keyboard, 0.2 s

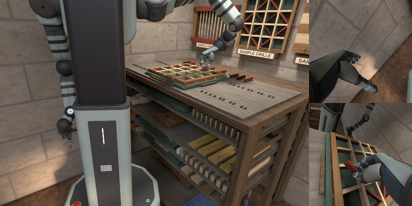R 280 233 1034, -8 98 -19, -98 -4 19, 3, tips 14 30 104, 20 46 105, 8 45 105, -8 36 46. L -479 660 935, -4 100 6, 51 8 -86, 81, tips 13 10 103, 18 -89 104, 3 -89 105, -11 -90 102. Base. Camera 1150, 1 40 92, 100 -3 0

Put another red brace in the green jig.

R> a1 f6 s3 x3
